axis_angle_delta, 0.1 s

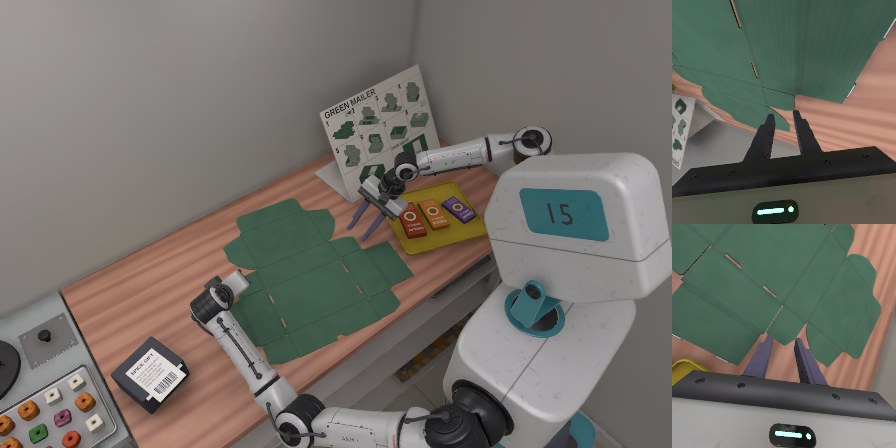R 601 -145 48, 28 36 -89, 94 11 34, 40. L 705 218 55, 48 -52 -71, 25 85 -46, 34. Base. Camera 2 571 1108, 47 -48 -74, -72 -69 0

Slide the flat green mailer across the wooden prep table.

right position: 0.1 0.2 -1.9; rotation: 0.52 -0.47 -0.71 0.7
left position: 0.1 -0.1 -2.1; rotation: 0.38 -0.66 0.65 0.3
base: 0.0 0.0 0.0
